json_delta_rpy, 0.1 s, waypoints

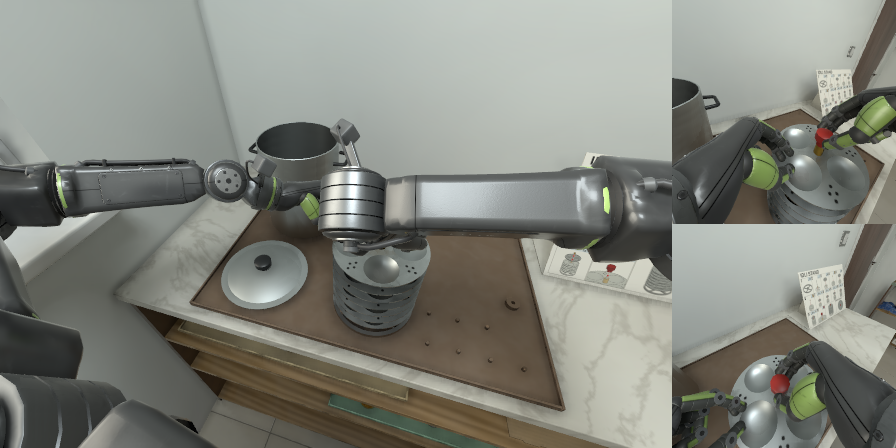R 457 100 1100, 39 34 -85, 62 -79 -3, 23, tips 11 29 123, 26 67 126, 6 68 126, -10 41 57, -22 41 52. L 462 178 1069, -6 -72 -69, -97 21 -13, 8, tips 15 -36 124, 24 -59 126, 6 -59 125, -10 -40 66, -22 -39 59. Base. Camera 100 36 1440, 67 29 -68, 40 -92 0

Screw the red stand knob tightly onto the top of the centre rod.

{"right": {"position": {"x": 0.4, "y": -0.7, "z": 0.3}, "rotation": {"roll": -0.1, "pitch": -0.2, "yaw": -0.5}, "grip": 0.47, "thumb": {"thumb_x": 2.2, "thumb_y": -12.0, "thumb_z": 0.6}, "index": {"index_x": -0.8, "index_y": 10.6, "index_z": -0.4}, "middle": {"middle_x": -0.5, "middle_y": 9.4, "middle_z": -0.4}, "ring": {"ring_x": 0.1, "ring_y": -0.4, "ring_z": 3.8}, "little": {"little_x": 0.8, "little_y": -2.5, "little_z": 3.3}}, "left": {"position": {"x": -1.5, "y": -0.2, "z": -3.5}, "rotation": {"roll": 0.6, "pitch": 0.3, "yaw": -0.1}, "grip": 0.08, "thumb": {"thumb_x": 0.0, "thumb_y": 0.1, "thumb_z": 0.0}, "index": {"index_x": -0.8, "index_y": 0.0, "index_z": -0.7}, "middle": {"middle_x": -0.5, "middle_y": 1.4, "middle_z": 0.0}, "ring": {"ring_x": -0.1, "ring_y": -0.2, "ring_z": 0.3}, "little": {"little_x": 0.4, "little_y": -0.1, "little_z": 0.3}}, "base": {"forward": 0.1, "left": -0.5, "turn_left": 0.0}}
